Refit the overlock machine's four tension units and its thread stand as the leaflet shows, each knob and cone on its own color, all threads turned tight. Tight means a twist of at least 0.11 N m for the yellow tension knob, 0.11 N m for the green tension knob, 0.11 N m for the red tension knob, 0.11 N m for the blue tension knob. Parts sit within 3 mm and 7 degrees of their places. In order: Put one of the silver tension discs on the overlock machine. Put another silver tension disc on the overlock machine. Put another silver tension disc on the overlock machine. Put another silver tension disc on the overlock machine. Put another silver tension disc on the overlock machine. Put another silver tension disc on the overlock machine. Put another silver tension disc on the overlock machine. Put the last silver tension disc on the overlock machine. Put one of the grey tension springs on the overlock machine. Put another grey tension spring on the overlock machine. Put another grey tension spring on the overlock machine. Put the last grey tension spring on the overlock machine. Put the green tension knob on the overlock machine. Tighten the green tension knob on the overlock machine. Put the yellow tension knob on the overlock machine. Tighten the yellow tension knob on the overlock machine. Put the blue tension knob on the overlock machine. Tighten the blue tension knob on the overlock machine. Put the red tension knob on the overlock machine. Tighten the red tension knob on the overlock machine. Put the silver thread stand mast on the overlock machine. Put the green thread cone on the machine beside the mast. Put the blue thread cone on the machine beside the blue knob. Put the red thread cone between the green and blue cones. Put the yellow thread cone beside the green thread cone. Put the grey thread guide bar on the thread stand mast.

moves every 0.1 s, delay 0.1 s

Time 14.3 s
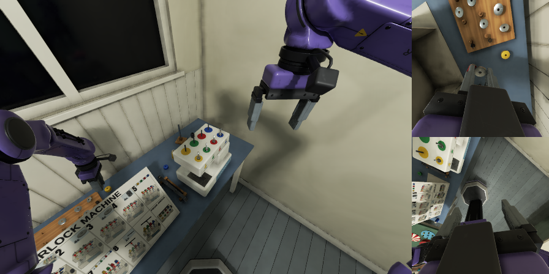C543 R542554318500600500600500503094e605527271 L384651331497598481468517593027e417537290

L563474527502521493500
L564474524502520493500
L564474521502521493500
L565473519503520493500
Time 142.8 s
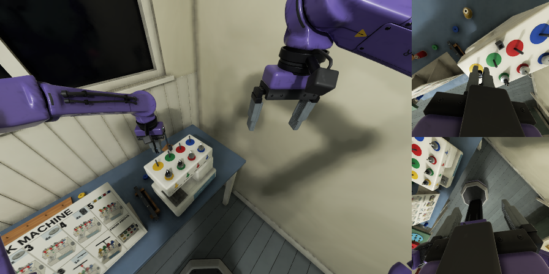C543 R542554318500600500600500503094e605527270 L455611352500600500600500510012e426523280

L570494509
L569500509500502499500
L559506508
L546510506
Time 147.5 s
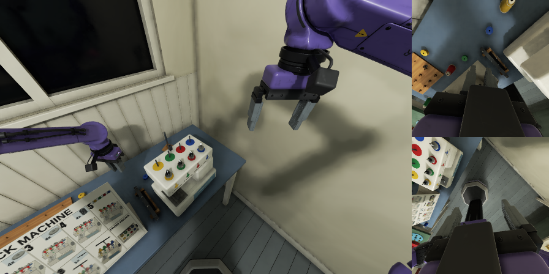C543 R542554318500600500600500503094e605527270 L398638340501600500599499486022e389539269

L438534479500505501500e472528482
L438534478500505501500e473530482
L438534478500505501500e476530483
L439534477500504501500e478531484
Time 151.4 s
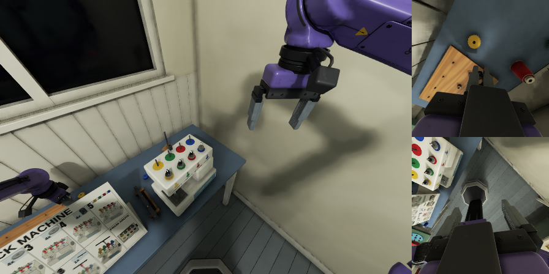C543 R542554318500600500600500503094e605527271 L342671320500600500597500475012e372566259

L563468524500490500500
L562467523500490499500
L562467523499490499500
L562467524499489499500e522468519
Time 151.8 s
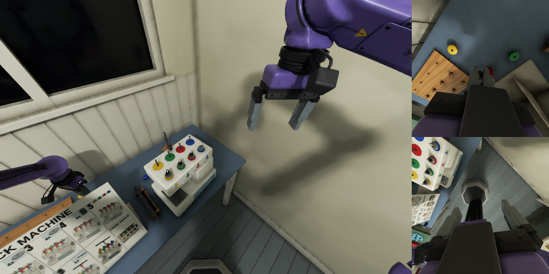C543 R542554318500600500600500503094e605527270 L362661328499600501599501486012e377554263

L562468524499489499500e524470520
L562468524500490499500e526472519
L562467524500490500500e529472519
L562467524500490500500
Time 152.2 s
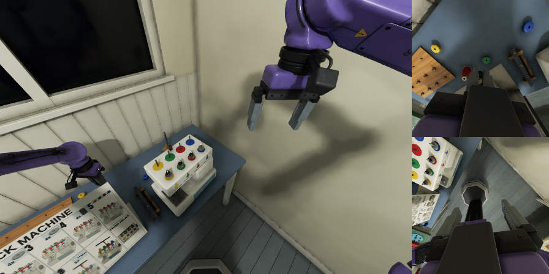C543 R542554318500600500600500503094e605527270 L383650336500600500600500498012e386544269

L562466524500490500500
L562467523500490499500
L562467523500490499500
L562467522500490499500e535482516
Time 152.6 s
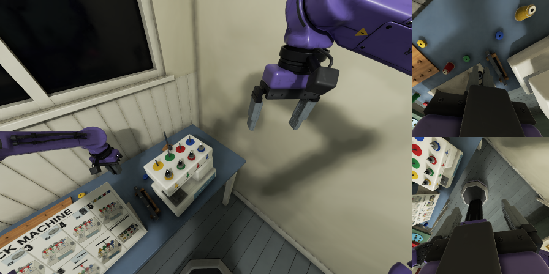C543 R542554318500600500600500503094e605527270 L403639344499600500599501510012e398535276

L562467522500490499500e536485516
L562468522500490499500e536487515
L562469522500490500500e539489515
L563469521500490500500
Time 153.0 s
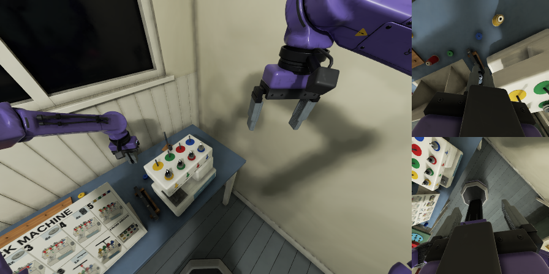C543 R542554318500600500600500503094e605527270 L424628351500600500598500522012e410530281

L563470521500490500500
L564472519500489499500
L566474519500489499500
L567477518500489499500
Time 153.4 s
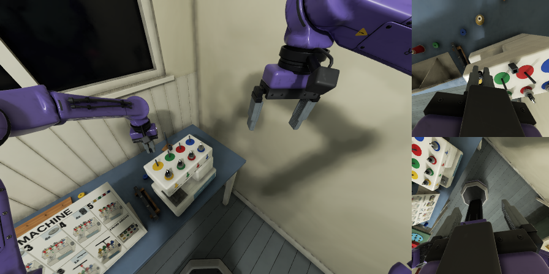C543 R542554318500600500600500503094e605527270 L445618358500600500594500534012e425528286

L568480517500490500500e544506514
L570486515500490500500e544510514
L571490513501490500500e545514514
L572497511501490500500
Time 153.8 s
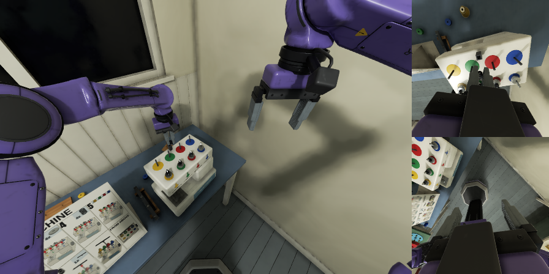C543 R542554318500600500600500503094e605527270 L467612364500600499589501545012e440531291

L570501510501490500500
L561506507501492499500
L547509505500493499500
L528509503
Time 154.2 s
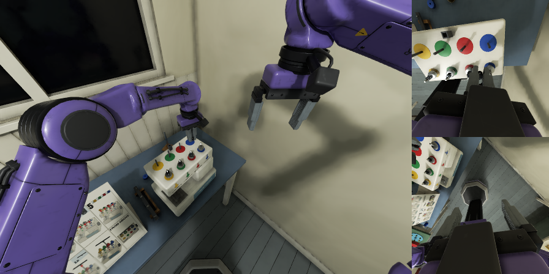C543 R541554318500600500600500503094e604527270 L490612367500600500584501554012e454538294

hold
L503502501
L500500500501500500500
hold
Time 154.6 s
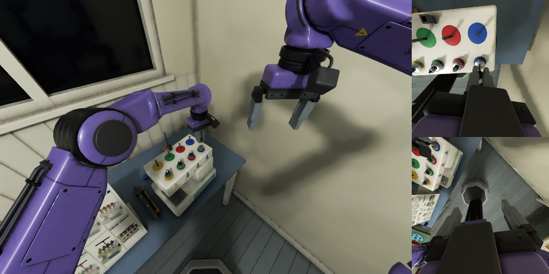C543 R542554318500600500600500503094e605527270 L495614367500600499583500556012e457540295

hold
hold
L499503500
L498507500
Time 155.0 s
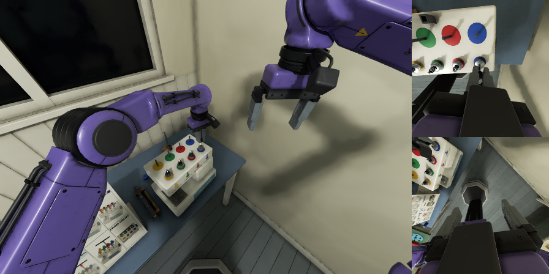C543 R542554318500600500600500503094e605527270 L495614367500600500583500556012e457540295

L498512500
L499516500
L500520500
L500521500
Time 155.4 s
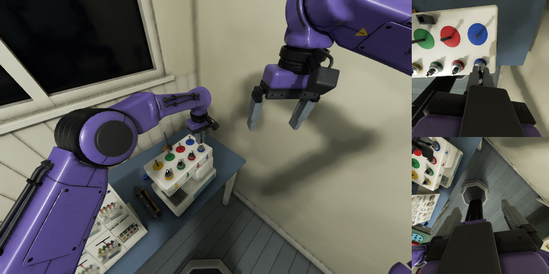C543 R542554318500600500600500503094e605527270 L494618367500600500583500556012e457542296

L500516500
L500509500
hold
hold
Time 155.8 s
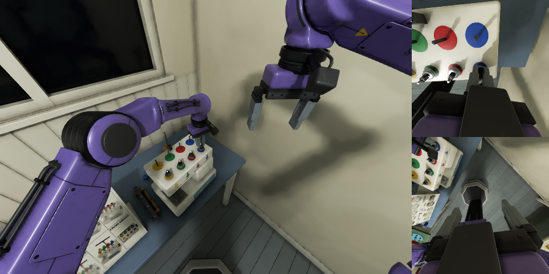C543 R542554318500600500600500503094e605527270 L495623367500600500583500556012e457543296

hold
L500499500500500500510
hold
hold
